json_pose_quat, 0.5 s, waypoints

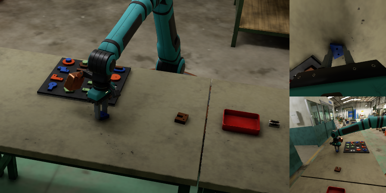R 829 -272 20, 0 0 -100, 87 -49 0, 33. Camera 2238 -70 1040, -84 -2 -55, -7 100 6
{"arm": {"position": [0.829, -0.272, 0.020], "rotation": [0.001, 0.863, 0.505, -0.001], "gripper": 0.033}}

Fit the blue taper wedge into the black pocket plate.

{"arm": {"position": [0.819, -0.273, 0.060], "rotation": [0.000, 0.828, 0.561, -0.001], "gripper": 0.023}}
